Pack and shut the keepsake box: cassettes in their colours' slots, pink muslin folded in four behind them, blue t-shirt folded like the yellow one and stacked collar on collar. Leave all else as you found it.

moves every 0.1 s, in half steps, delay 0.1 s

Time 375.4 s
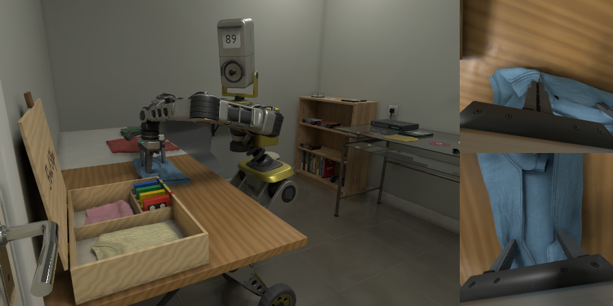C516 R415604571511598481414500450079e413544654 L422598524490599495450499586003e480530479

L513520506
L510516508
L509510505
L507506504
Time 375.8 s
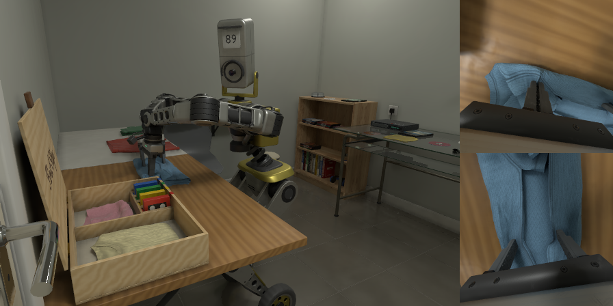C516 R415604571511598481413500450079e413544654 L424601525490599495450499586003e480531479

L503504503
hold
hold
hold
R499504502 L500500500500500500510
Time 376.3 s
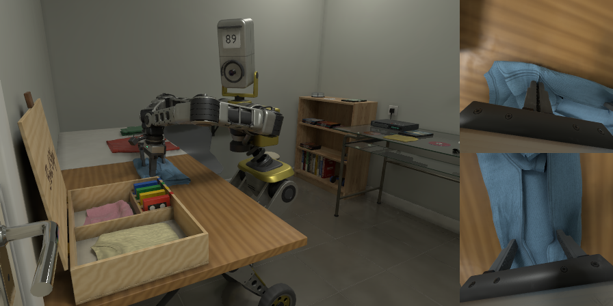C516 R415604571511598481413500450079e413544654 L424601525490599495450499586003e480531479

R499498502 L500500500500500500514
R500492500
R500486500 L500500500500500500510
R500482500
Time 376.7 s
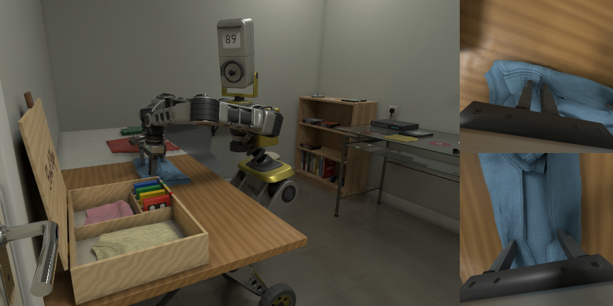C516 R415603572511598481413500450080e413544654 L424601525490599495450499586027e480531479

R500482500 L500500500500500500507
R500486500
R500488500
hold
